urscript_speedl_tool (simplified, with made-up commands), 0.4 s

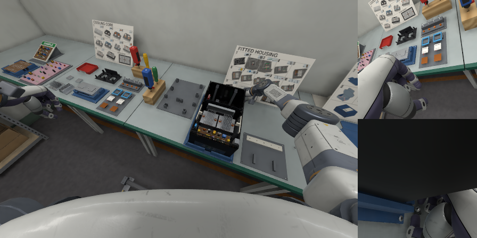R 415 619 605, 17 97 18, -72 0 70, 10, tips 17 29 106, 18 64 107, 6 44 74, -10 40 66, -21 39 59. L -430 332 268, 0 100 0, 9 0 -100, 8, tips 15 -30 124, 16 -64 125, 6 -43 74, -10 -40 66, -22 -39 59. Base. Head 0 54. Camera 610, 0 81 58, 100 0 0

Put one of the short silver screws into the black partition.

right: speedl(in_tool([0.000, 0.000, 0.000, 0.00, 0.00, 0.00]), a=5)
right: rq_move(251)
right: set_thumb([0.000, 0.013, 0.002])
right: set_index([0.002, -0.019, 0.001])
right: set_middle([0.000, 0.000, 0.000])
right: set_ring([0.000, 0.000, 0.000])
right: set_little([0.000, 0.000, 0.000])
left: speedl(in_tool([0.000, 0.000, 0.000, 0.00, 0.00, 0.00]), a=5)
left: rq_move(233)
left: set_thumb([0.000, 0.000, 0.000])
left: set_index([0.000, 0.000, 0.000])
left: set_middle([0.000, 0.000, 0.000])
left: set_ring([0.000, 0.000, 0.000])
left: set_little([0.000, 0.000, 0.000])
set_base([0.000, 0.000, 0.000])
set_head([0.00, 0.00])
